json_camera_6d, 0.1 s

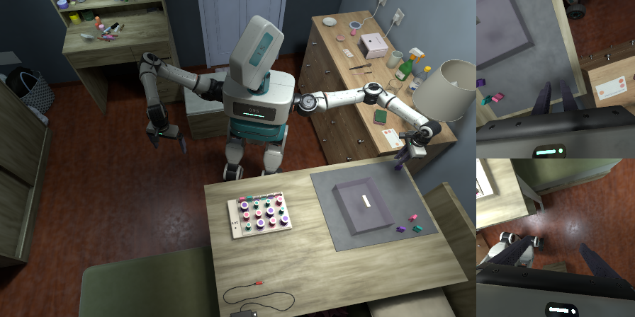R -322 -50 1334, 1 50 86, -98 -19 12, 128. L 803 8 1406, -2 50 86, 2 -86 50, 24. Base. Camera 1375, -1 -50 -86
{"right": {"position": [-0.322, -0.050, 1.334], "rotation": [-0.219, 0.843, -0.491, -0.976, -0.185, 0.118], "gripper": 0.128}, "left": {"position": [0.803, 0.008, 1.406], "rotation": [-1.000, -0.027, -0.012, 0.017, -0.863, 0.505], "gripper": 0.024}, "base": [0.000, 0.000, 0.000]}

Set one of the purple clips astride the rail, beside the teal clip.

{"right": {"position": [-0.322, -0.050, 1.333], "rotation": [-0.219, 0.843, -0.491, -0.976, -0.186, 0.117], "gripper": 0.128}, "left": {"position": [0.846, 0.006, 1.433], "rotation": [-1.000, -0.025, 0.009, 0.026, -0.863, 0.505], "gripper": 0.024}, "base": [0.000, 0.000, 0.000]}
